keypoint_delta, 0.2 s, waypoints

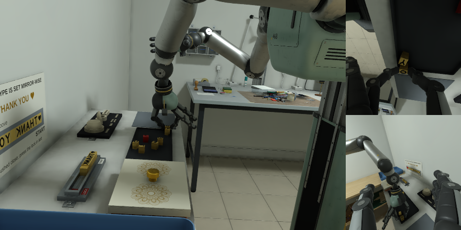R -11 28 1111, -44 7 -89, -88 12 45, 126, tips 0 -75 145, 23 74 147, 0 74 147, -23 74 147. L 2 320 986, 14 94 32, -99 12 8, 15, tips 0 17 145, 23 -100 132, 0 -15 146, -23 -102 129. Base. Camera 1152, 2 27 96, 100 -7 0

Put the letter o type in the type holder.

R500500500500500501500500501 L500470500515498499485502501t500492497i500509507m500511495r500510508 B499500500
